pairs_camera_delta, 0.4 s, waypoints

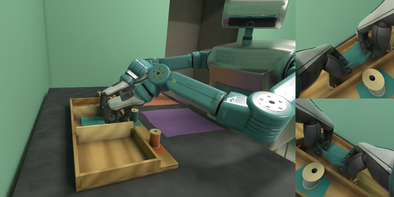R -140 64 686, -8 100 -1, -89 -8 -46, 8, tips 15 30 124, 15 63 126, 7 44 75. L -111 88 610, -28 85 44, 91 9 40, 9, tips 15 -30 124, 15 -63 125, 6 -44 74. Base. Camera 1087, 7 -96 -28

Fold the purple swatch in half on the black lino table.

R: position x=+13 y=-55 z=-13 grip=+2 thumb thumb_x=+0 thumb_y=-2 thumb_z=+0 index index_x=+0 index_y=+2 index_z=+0 middle middle_x=+0 middle_y=+0 middle_z=-1 | L: position x=+17 y=-55 z=-11 rotation rx=+0.0 ry=+0.5 rz=+0.2 grip=+3 thumb thumb_x=+0 thumb_y=+3 thumb_z=+0 index index_x=+0 index_y=-3 index_z=+0 middle middle_x=+0 middle_y=+0 middle_z=+0 | base forward=+0 left=+0 turn_left=+0.0
